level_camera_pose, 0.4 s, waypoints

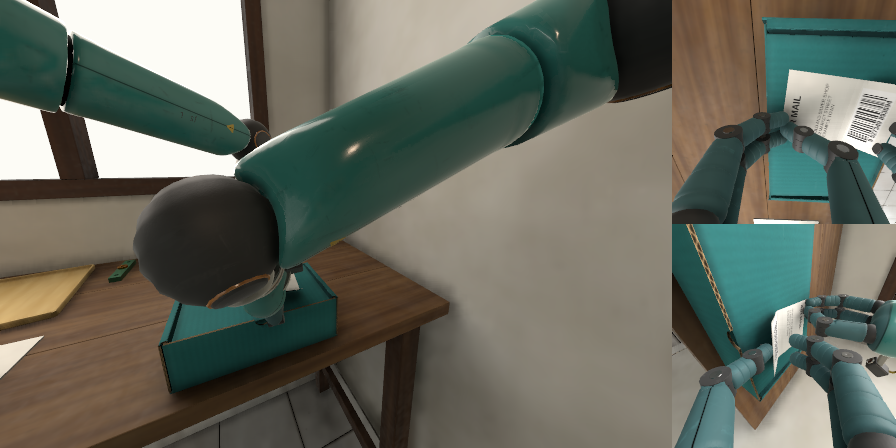R -95 174 312, -12 57 81, -25 -81 54, 17, tips 0 -21 147, 12 14 147, -12 14 147. L -146 192 405, -1 100 3, 41 3 -91, 0, tips 0 5 141, 12 -3 143, -12 -3 143. Base. Head -4 14. Camera 281, 0 24 97, 100 0 0
R476544328488557581475419554017t500500500i500500500m500500500 L464548351499600503541503409000t500500500i500500500m500500500 B500500500 E500500

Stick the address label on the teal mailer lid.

R479544321488558581475420554011t500506497 L463549351499600503541503409004t500508505i500493504m500493504
